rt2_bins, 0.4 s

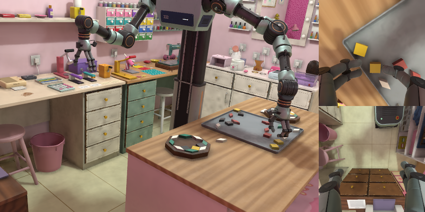R 546 -276 246, 0 -1 -100, 0 100 -1, 126, tips 0 -75 146, 12 74 147, -12 74 147. L 171 696 59, 1 0 -100, -59 -81 0, 40, tips 0 30 129, 12 -28 131, -12 -28 130. Base. Camera 1601 1054 629, -75 -57 -33, -62 78 8

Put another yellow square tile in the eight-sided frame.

0 129 125 127 128 128 128 0 128 128 128 128 128 128 128 128 128 129 126 130 128 128 128 173 128 128 128 128 128 128 128 128 128 116 134 135
